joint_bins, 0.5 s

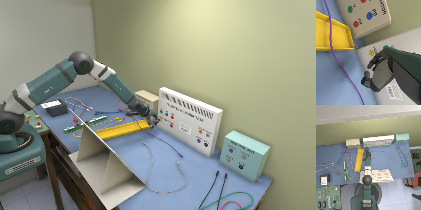R joints 9 52 88 -8 -30, 744 -110 68, 19 -33 -92, 96 26 10, 4, tips 18 34 106, 18 61 108, 6 43 74. Torso joints 623. Base. Camera -24 -836 720, 66 62 -43, 70 -71 5

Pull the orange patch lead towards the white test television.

98 130 118 148 205 9 128 128 128 128 128 128 128 128 128 128 128 128 128
